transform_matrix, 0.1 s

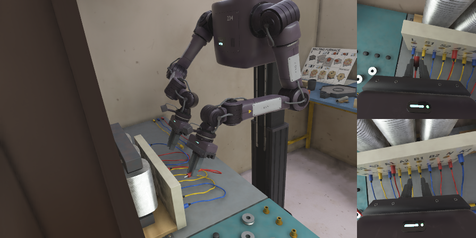R 475 47 999, 50 -3 -86, -8 -100 -1, 22. L 480 250 989, 50 5 -87, 10 -99 0, 13. Base. Camera 766 891 1485, -35 -86 -38, -90 42 -12
right matrix: 0.862 -0.075 0.502 0.475 -0.069 -0.997 -0.032 0.047 0.503 -0.007 -0.864 0.999; gripper: 0.022
left matrix: 0.862 0.101 0.497 0.480 0.086 -0.995 0.054 0.250 0.500 -0.004 -0.866 0.989; gripper: 0.013
base: 0.000 0.000 0.000

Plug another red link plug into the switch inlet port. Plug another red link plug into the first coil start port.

right matrix: 0.858 -0.119 0.499 0.463 -0.106 -0.993 -0.054 0.006 0.502 -0.007 -0.865 0.999
left matrix: 0.866 0.014 0.499 0.493 0.011 -1.000 0.010 0.225 0.499 -0.003 -0.867 0.974; gripper: 0.000
